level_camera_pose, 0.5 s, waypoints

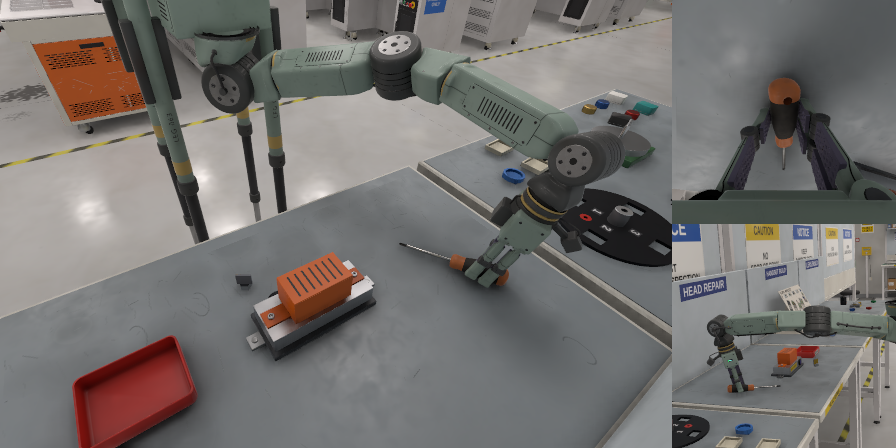R 288 474 418, -22 97 6, -46 -5 -89, 33. Base. Camera 499, 3 67 74, 100 -4 0
R572618354478597506454495411033 B500500500

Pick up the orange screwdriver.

R572618354478597506454495411000
